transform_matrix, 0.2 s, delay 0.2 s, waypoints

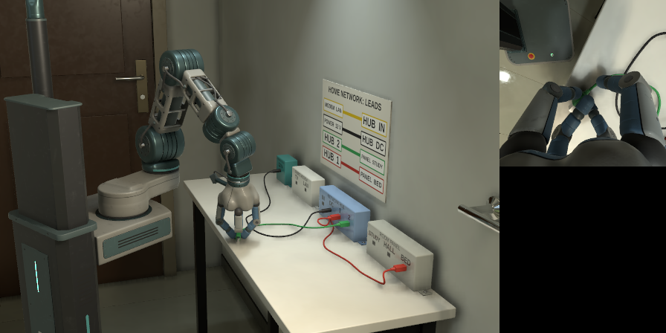R 227 -287 23, 15 13 -98, 66 -75 0, 9, tips 0 -15 157, 45 0 157, 0 13 157, 12 0 137. Base. Camera -942 -1349 666, 72 63 -28, 66 -75 0
matrix: 0.740 0.657 0.148 0.227 0.643 -0.754 0.131 -0.287 0.198 -0.002 -0.980 0.023; gripper: 0.009; thumb: 0.000 -0.015 0.157; index: 0.045 0.000 0.157; middle: 0.000 0.013 0.157; ring: 0.012 0.000 0.137
base: 0.000 0.000 0.000

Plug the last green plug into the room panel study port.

matrix: 0.364 0.929 0.061 0.222 0.915 -0.369 0.161 -0.339 0.172 -0.002 -0.985 0.021; gripper: 0.000; thumb: 0.000 -0.011 0.155; middle: 0.000 0.005 0.154; ring: 0.011 0.000 0.137
